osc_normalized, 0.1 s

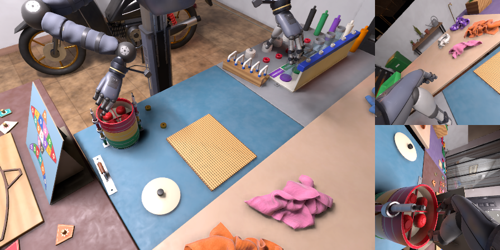R 369 -483 185, -27 -49 -83, 84 -54 5, 32, tips 15 14 124, 15 79 125, 6 44 74, -10 40 66, -21 39 59. L 630 126 343, 0 0 -100, -100 0 0, 96, tips 15 12 123, 21 -106 124, 4 -106 125, -13 -107 122, -28 -104 102. Base. Camera 1056 -576 818, -53 37 -76, 56 83 1

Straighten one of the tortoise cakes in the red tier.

[-0.007, -0.004, -0.045, -0.004, 0.001, -0.071, 0.33, 0.000, 0.000, 0.000, 0.000, 0.000, 0.000, 0.000, 0.000, 0.000, 0.000, 0.000, 0.000, 0.000, 0.000, 0.000, 0.000, 0.000, 0.000, 0.000, 0.000, 0.000, -1.00, 0.000, 0.000, 0.000, 0.000, 0.000, 0.000, 0.000, 0.000, 0.000, 0.000, 0.000, 0.000, 0.000, 0.000, 0.000, 0.000, 0.000, 0.000]
